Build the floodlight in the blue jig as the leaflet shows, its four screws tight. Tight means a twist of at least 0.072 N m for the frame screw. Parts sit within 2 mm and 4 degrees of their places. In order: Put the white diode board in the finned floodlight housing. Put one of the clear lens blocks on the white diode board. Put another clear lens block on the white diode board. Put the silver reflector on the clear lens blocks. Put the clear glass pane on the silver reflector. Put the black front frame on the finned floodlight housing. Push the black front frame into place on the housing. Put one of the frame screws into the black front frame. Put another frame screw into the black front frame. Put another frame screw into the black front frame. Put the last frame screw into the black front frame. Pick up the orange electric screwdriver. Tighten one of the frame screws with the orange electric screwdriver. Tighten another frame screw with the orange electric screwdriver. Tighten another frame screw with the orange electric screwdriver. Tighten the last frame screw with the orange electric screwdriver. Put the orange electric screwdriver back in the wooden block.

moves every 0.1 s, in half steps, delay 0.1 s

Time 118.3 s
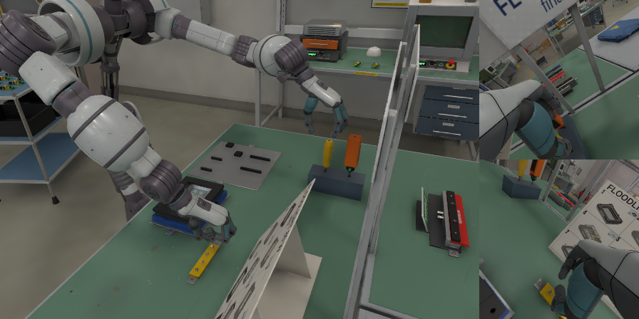C531 R473678432500600500599500487004t524541633i527576635m509554593e372541452 L564624500502600498409502542052t521478653i533406655m509406654e504590622

L601470505502498501500
L588478504
L573486504500498500500
L549506502
L528520501
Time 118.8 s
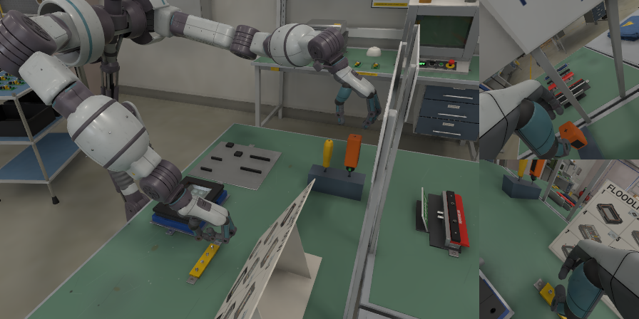C531 R473678432500600500599500487004t524541633i527576635m509554593e372541452 L587618502499600500409499541052t521478653i533406655m509406654e502578611

L509520500
L503508499
hold
hold
R498502499
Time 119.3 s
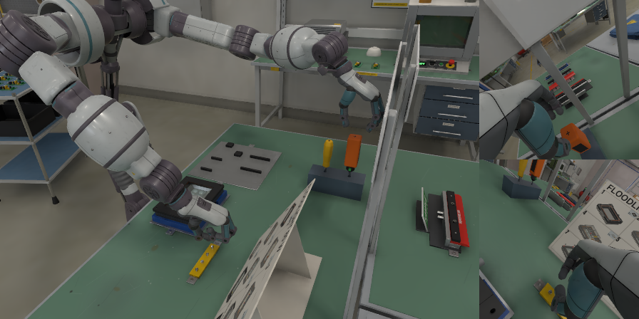C531 R473678432500600500599500487004t524541633i527576635m509554593e372541452 L589621502500600500409500541052t521478653i533406655m509406654e501578608

R498504499
R497508501
R497510503
R497510503
R497510501
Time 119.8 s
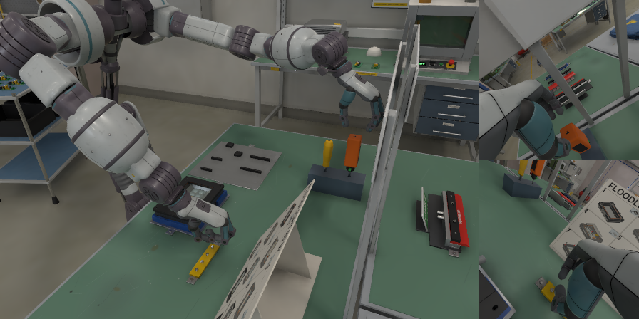C531 R472680432500600500599500487004t524541633i527576635m509554593e371542452 L589621501500600500409500541052t521478653i533406655m509406654e501578608

R497510501
R497510501
R499508502
R497508501
R497510501
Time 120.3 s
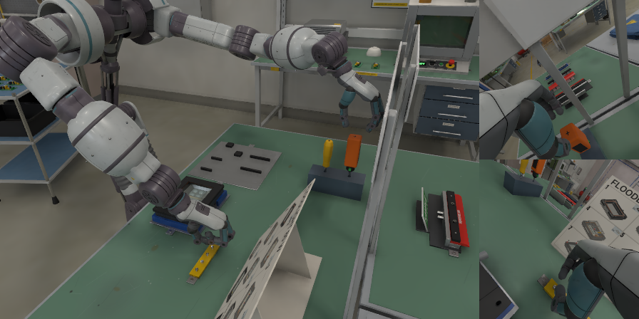C531 R472682432500600500599500487004t524541633i527576635m509554593e371544451 L589621501500600500409500541052t521478653i533406655m509406654e501578608

R497510501
R499510502
R500510500
R500512500
R500510500
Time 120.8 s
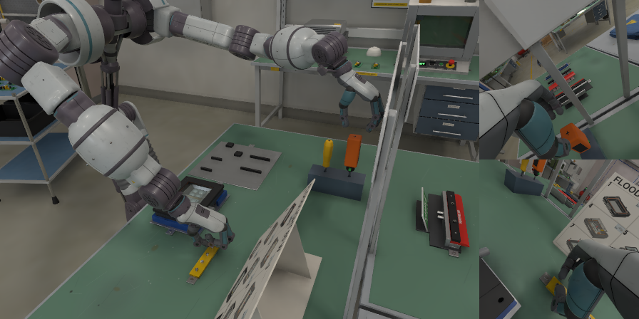C531 R471685433500600500599500487004t524541633i527576635m509554593e371546451 L589621501500600500409500541052t521478653i533406655m509406654e501578608

R500508500
R500506500
R500504500
R500502500
R500502500
